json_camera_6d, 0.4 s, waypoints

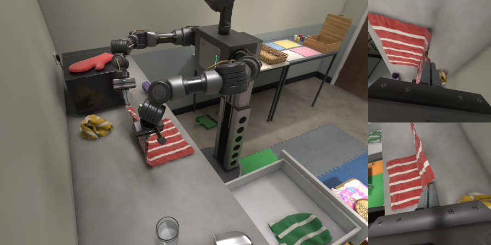R -290 -104 1119, 18 98 0, -93 17 -34, 2. L -164 63 910, -27 48 83, -88 22 -42, 2. Camera 1739, 0 -78 -63
{"right": {"position": [-0.290, -0.104, 1.119], "rotation": [0.330, -0.065, -0.942, -0.926, 0.173, -0.336], "gripper": 0.002}, "left": {"position": [-0.164, 0.063, 0.910], "rotation": [0.384, 0.849, -0.363, -0.882, 0.222, -0.415], "gripper": 0.002}}

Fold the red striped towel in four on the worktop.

{"right": {"position": [-0.250, -0.103, 1.145], "rotation": [0.323, -0.078, -0.943, -0.928, 0.168, -0.332], "gripper": 0.000}, "left": {"position": [-0.123, 0.065, 0.935], "rotation": [0.377, 0.862, -0.338, -0.880, 0.220, -0.420], "gripper": 0.000}}
